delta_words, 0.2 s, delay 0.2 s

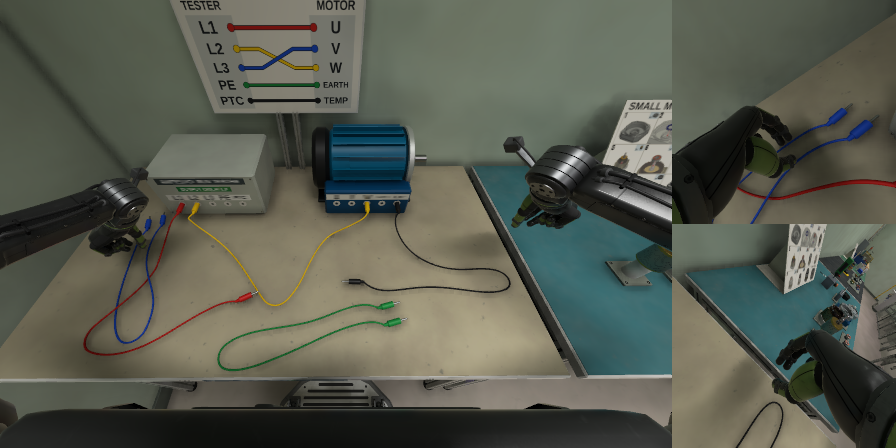R 438 442 357, -2 100 7, 95 0 30, 21, tips 15 29 124, 24 65 125, 7 65 125, -10 40 66, -22 39 60. L -537 542 356, -3 100 5, 100 2 9, 21, tips 15 -29 125, 24 -65 126, 7 -65 125, -10 -40 66, -22 -39 59. Base. Head 0 52. Camera 584, 0 79 62, 100 0 0

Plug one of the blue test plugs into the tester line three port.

R up 1 near 1 tipaway 0 open 1t500500500i500500500m500500500r500501499l500500500 L right 9 down 21 away 28 tipaway 1 ccw 2 tipleft 1 open 1t500500500i500501500m500500500r500500500l500500500 B500500500
